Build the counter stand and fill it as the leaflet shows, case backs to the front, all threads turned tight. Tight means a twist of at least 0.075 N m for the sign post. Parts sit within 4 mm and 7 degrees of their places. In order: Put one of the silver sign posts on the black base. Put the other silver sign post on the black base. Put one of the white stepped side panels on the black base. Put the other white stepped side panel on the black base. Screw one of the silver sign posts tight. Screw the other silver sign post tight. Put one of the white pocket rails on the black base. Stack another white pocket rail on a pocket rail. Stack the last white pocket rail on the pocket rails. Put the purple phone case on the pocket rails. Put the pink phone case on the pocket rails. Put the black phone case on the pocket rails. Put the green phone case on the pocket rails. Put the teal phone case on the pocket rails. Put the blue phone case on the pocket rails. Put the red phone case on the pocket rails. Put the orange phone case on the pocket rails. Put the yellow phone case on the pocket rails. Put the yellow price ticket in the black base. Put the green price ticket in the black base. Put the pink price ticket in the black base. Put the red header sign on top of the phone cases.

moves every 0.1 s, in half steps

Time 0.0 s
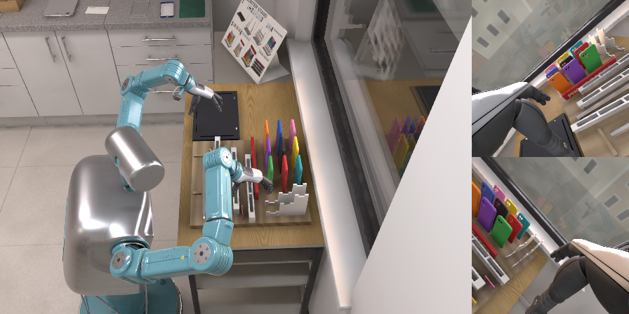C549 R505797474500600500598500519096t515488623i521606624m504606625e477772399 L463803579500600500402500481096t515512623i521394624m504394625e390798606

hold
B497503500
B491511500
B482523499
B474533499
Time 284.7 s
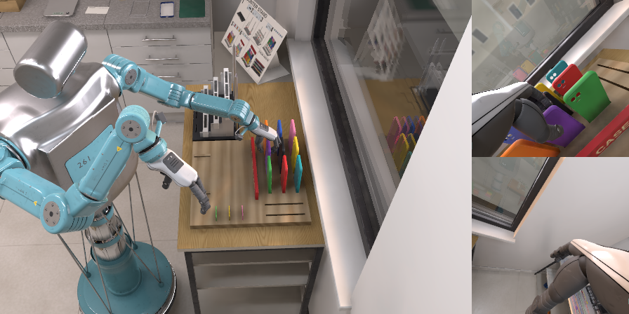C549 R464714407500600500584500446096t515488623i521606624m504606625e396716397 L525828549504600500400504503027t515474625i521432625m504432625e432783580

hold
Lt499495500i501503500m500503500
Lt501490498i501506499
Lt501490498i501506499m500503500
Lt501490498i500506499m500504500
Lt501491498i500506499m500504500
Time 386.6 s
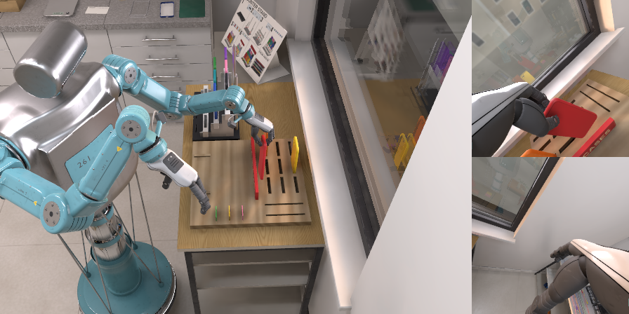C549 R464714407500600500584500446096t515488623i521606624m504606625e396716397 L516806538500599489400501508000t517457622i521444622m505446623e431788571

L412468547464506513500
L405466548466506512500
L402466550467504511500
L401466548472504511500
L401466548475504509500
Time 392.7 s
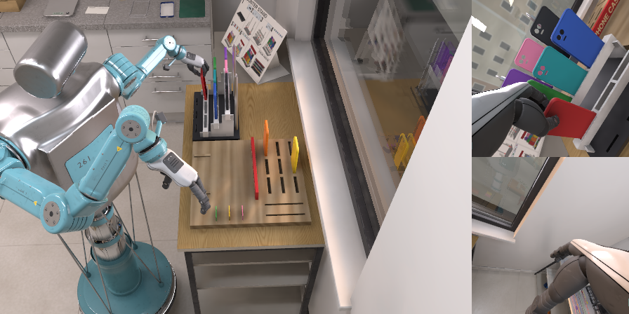C549 R464714407500600500584500446096t515488623i521606624m504606625e396716397 L454820659518595526402515513000t518457622i521444622m505446623e387781592

hold
hold
Lt499501502i500497500m500497500
Lt499499501i499497500
Lt499498501i499497500m501497500
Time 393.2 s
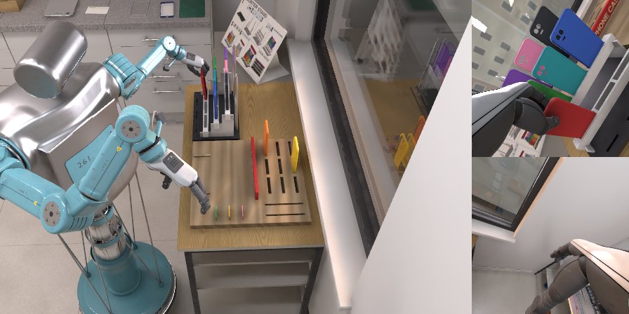C549 R464714407500600500584500446096t515488623i521606624m504606625e396716397 L454820659519595526402515513000t517458623i521441622m505444623e387781592

Lt499500501i499497500m501497500
Lt498504502i500497500m500497500
Lt497508503i500497500m500497500
Lt499505501i500497500m499497500
Lt501502500i500494502m499497500
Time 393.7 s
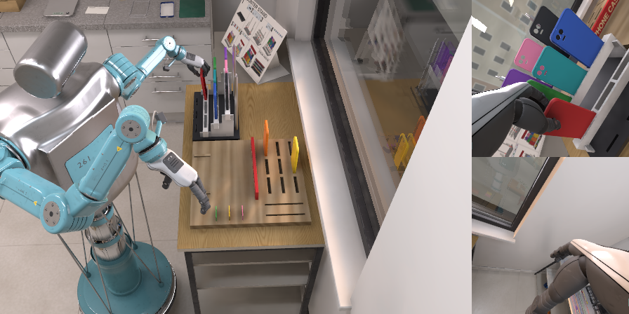C549 R464714407500600500584500446096t515488623i521606624m504606625e396716397 L454820659518595526402515513010t515463625i521437622m505439623e387781592

Lt501500499i500494501m499496500
Lt501499499i500494501m500496500
Li500494501m500496501
Lm500495501
Li501496501m500495501
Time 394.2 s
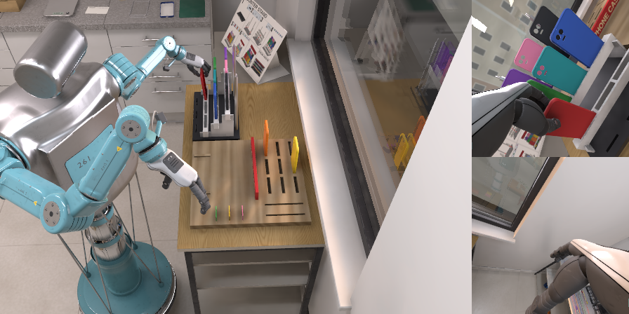C549 R464714407500600500584500446096t515488623i521606624m504606625e396716397 L454820659518595526402515513017t516462624i521428625m505433624e387781592

L500498500501500493500m500495501
L500494500501500481500i500498501m500495501
L498492501501500472500m500496501
L498490501500500470500
L498488501500500470500
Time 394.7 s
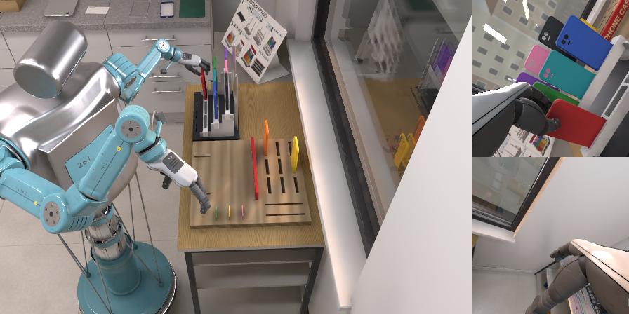C549 R464714407500600500584500446096t515488623i521606624m504606625e396716397 L454818660536589527407534513021t516462624i521425626m505427626e386783589

L500490500500500470500
L502492499501500470500
L507492501501500465500
L513494499501500465500
L519498501501500470500
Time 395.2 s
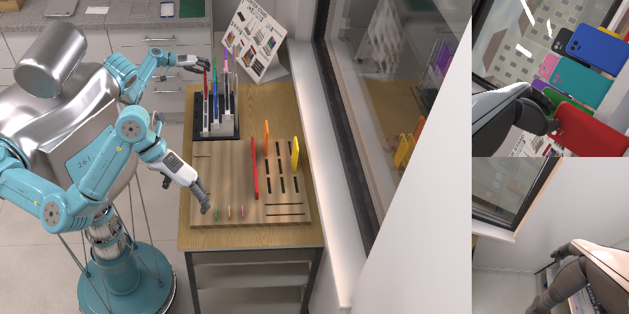C549 R464714407500600500584500446096t515488623i521606624m504606625e396716397 L457816660561574527421560514021t516462624i521425626m505427626e390787586

L516502500501500481500
L509500500500500491500
L497500499
L487498501
L482498501
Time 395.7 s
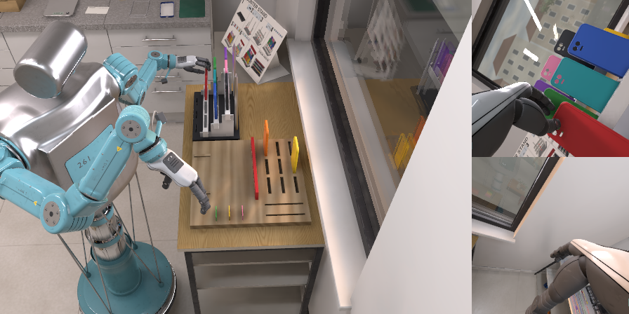C549 R464714407500600500584500446096t515488623i521606624m504606625e396716397 L457815660565570527425564514021t516462624i521425626m505427626e392787586

L482496501
L486494499
L490492499
L493486499
L496478500
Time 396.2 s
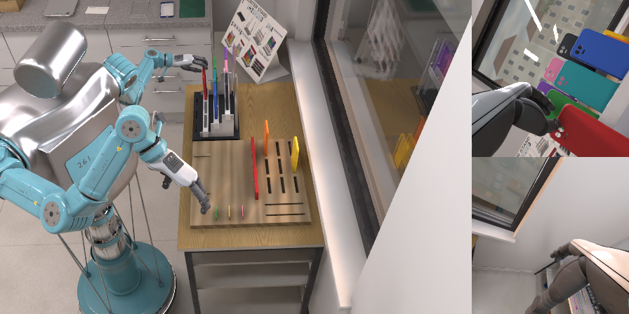C549 R464714407500600500584500446096t515488623i521606624m504606625e396716397 L454813659565570527425564514021t516462624i521425626m505427626e390787585

L497480499
L498488501
hold
hold
L502500499
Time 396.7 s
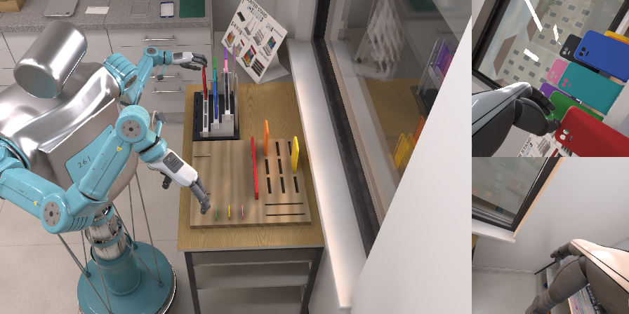C549 R464714407500600500584500446096t515488623i521606624m504606625e396716397 L454811660565571527425564514021t516462624i521425626m505427626e389787585

hold
L503496496499502503500t499512500i500507500m500505500
L506480485495504507500
L511466471489508513500
L517462456484514520500e485492506
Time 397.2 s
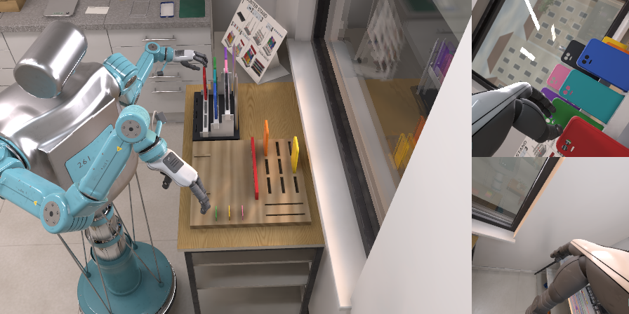C549 R464714407500600500584500446096t515488623i521606624m504606625e396716397 L456806655561576521421560514027t515473624i521432626m505431626e387787585

L522462449480518525500
L524460445479518528500
L523460443479518528500
L526458440478518526500
L529456436478518526500
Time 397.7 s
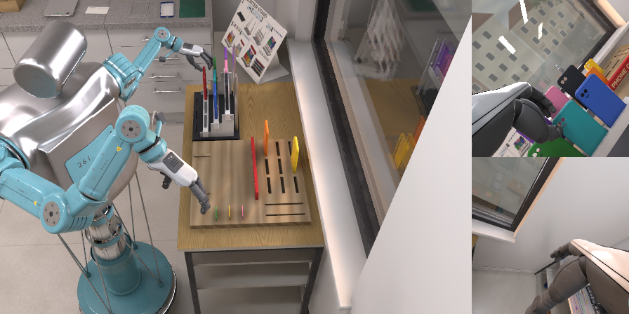C549 R463714407500600500584500446096t515488623i521606624m504606625e396716397 L461796639542591497411542518027t515474624i521432626m505432626e384782590

L531454428479518528500
L534452422479516528500
L536448416481514527500
L536446413482514526500
L535444412484512525500
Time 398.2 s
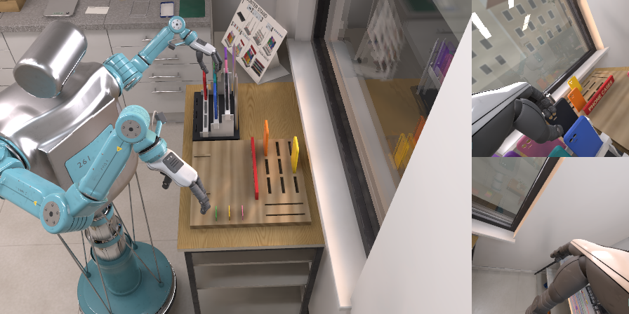C549 R464714407500600500584500446096t515488623i521606624m504606625e396716397 L470783617517596477406523525027t515474624i521432626m505432626e388775598

L540452411486508524500
L554474415489506522500
L567500424493504520500
L577532441495500516500
L581558457500496512500
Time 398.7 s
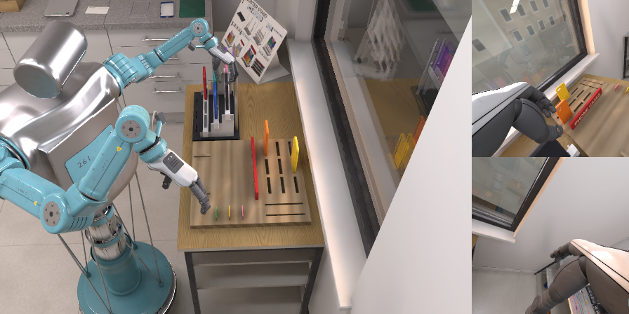C549 R464714407500600500584500446096t515488623i521606624m504606625e396716397 L485783598498595470404507527027t515474624i521432626m505432626e401769603

L582570466505494509500
L581572469507492505500
L580572471513490502500
L580574471515488498500
L579574470519484496500
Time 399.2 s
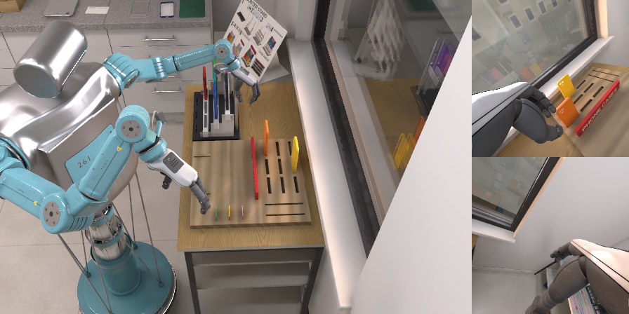C549 R464714407500600500584500446096t515488623i521606624m504606625e396716397 L506801590496598479402500519027t515474624i521432626m505432626e414770601

L578574468522482495500
L580572467526482493500
L574566468525482491500
L560552476520484491500
L541538484513488495500
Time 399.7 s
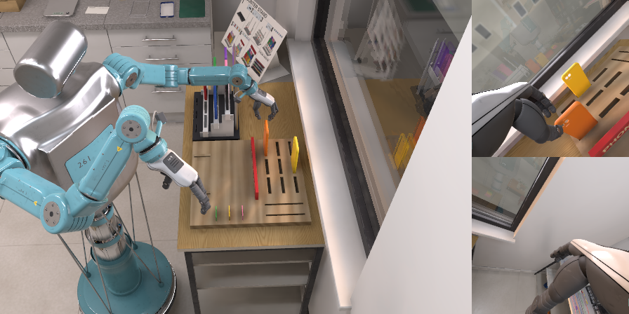C549 R464714407500600500584500446096t515488623i521606624m504606625e396716397 L524818584502600498400502504027t515474624i521432626m505432626e426772595

L520520491507494496500
hold
hold
hold
hold
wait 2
